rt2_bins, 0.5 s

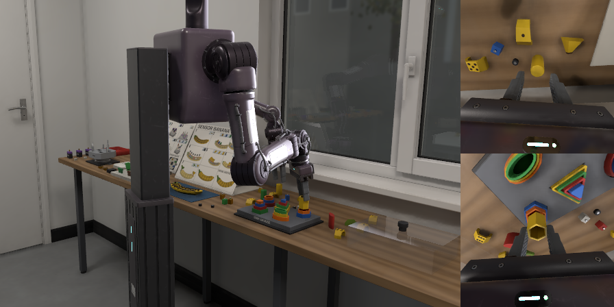R 444 -47 99, 17 -4 -99, 23 97 0, 31. L 553 293 74, 17 2 -99, -13 99 0, 43. Base. Camera -483 -1344 556, 43 88 -19, 90 -44 1

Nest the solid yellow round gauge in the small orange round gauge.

0 128 127 120 129 129 128 255 127 128 113 128 127 128 247 128 128 128
